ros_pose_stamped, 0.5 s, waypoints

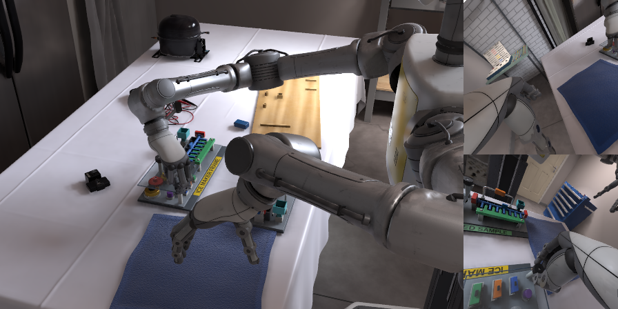R 636 -62 72, 0 0 -100, -69 72 0, 15, tips 16 34 134, 25 67 135, 7 66 135, -11 44 63. L 453 359 256, 0 0 -100, -100 0 0, 104, tips 9 10 133, 25 -112 135, 6 -113 135, -11 -113 131. Base. Camera 327 1006 875, 13 -83 -54, -99 -15 -1
right_pose: {position: {x: 0.6359, y: -0.0620, z: 0.0721}, orientation: {x: 0.372, y: -0.928, z: 0.002, w: 0.001}}
right_gripper: {position: 0.0155}
right_thumb: {thumb_x: 0.0159, thumb_y: 0.0344, thumb_z: 0.1339}
right_index: {index_x: 0.0255, index_y: 0.0665, index_z: 0.1353}
right_middle: {middle_x: 0.0069, middle_y: 0.0657, middle_z: 0.1353}
right_ring: {ring_x: -0.0106, ring_y: 0.0442, ring_z: 0.0631}
left_pose: {position: {x: 0.4535, y: 0.3593, z: 0.2563}, orientation: {x: 0.706, y: -0.708, z: 0.001, w: 0.001}}
left_gripper: {position: 0.1037}
left_thumb: {thumb_x: 0.0088, thumb_y: 0.0099, thumb_z: 0.1331}
left_index: {index_x: 0.0249, index_y: -0.1125, index_z: 0.1349}
left_middle: {middle_x: 0.0065, middle_y: -0.1126, middle_z: 0.1353}
left_ring: {ring_x: -0.0114, ring_y: -0.1131, ring_z: 0.1313}
base: {forward: 0.0000, left: 0.0000, turn_left: 0.000}

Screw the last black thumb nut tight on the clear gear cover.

right_pose: {position: {x: 0.6352, y: -0.0634, z: 0.0724}, orientation: {x: 0.089, y: -0.996, z: 0.001, w: -0.001}}
right_gripper: {position: 0.0005}
right_thumb: {thumb_x: 0.0179, thumb_y: 0.0603, thumb_z: 0.1240}
right_index: {index_x: 0.0230, index_y: 0.0527, index_z: 0.1304}
right_middle: {middle_x: 0.0061, middle_y: 0.0518, middle_z: 0.1293}
right_ring: {ring_x: -0.0106, ring_y: 0.0467, ring_z: 0.0605}
left_pose: {position: {x: 0.4531, y: 0.3589, z: 0.2565}, orientation: {x: 0.707, y: -0.708, z: 0.000, w: 0.001}}
